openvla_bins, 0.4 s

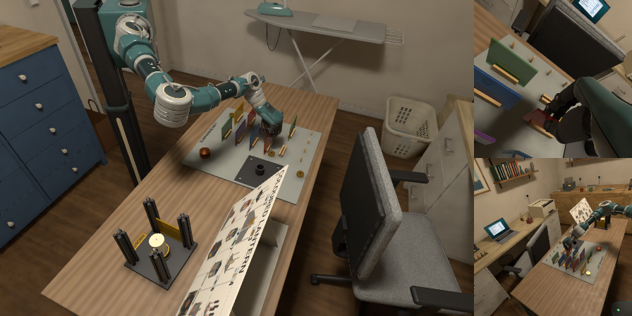R 135 -101 1096, -2 72 70, 91 30 -28, 0, tips 15 38 124, 25 51 126, 4 52 125, -9 35 64, -21 40 53. Base. Camera 769, 2 -71 -70

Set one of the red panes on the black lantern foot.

116 110 90 128 128 128 0 128 128 128 128 128 128 128 128 128 128 128 128 128 128 128 128 128 128
